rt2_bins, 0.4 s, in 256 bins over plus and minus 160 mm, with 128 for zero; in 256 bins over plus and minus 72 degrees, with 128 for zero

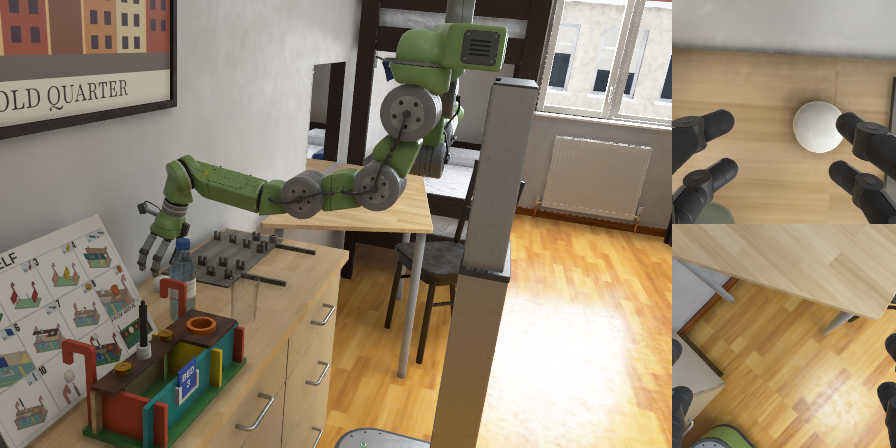R 161 -722 225, 34 -28 -90, -71 -71 -5, 126, tips 18 -74 147, 18 74 147, -18 74 147, -18 -74 147. L 672 194 85, 28 1 -96, 3 -100 -1, 65, tips 19 41 147, 18 -40 147, -18 -40 147, -18 40 147. Base. Camera -90 1394 686, 24 -92 -32, -96 -28 9

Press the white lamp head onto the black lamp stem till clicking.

0 128 128 128 128 128 128 0 128 128 128 128 128 128 128 128 128 128 128 128 134 103 104 128 134 125 123 128 128 128 128 128 128 128 128 128 128 128 128 128 128 128
